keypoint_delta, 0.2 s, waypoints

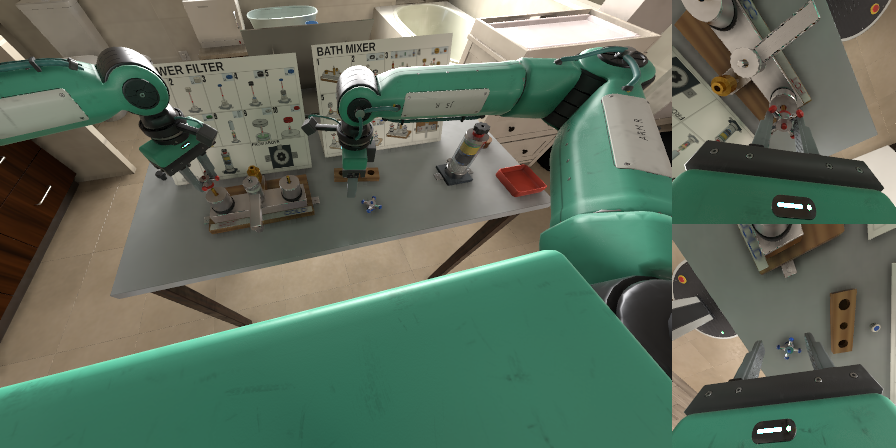R 37 415 383, 0 100 0, 0 0 100, 60. L -294 377 352, 1 100 1, -52 1 -85, 30. Base. Camera 524, 0 85 53, 100 0 0

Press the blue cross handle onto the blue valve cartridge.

R544526501525500503479501496 L499500499505499510495500493 B500500500
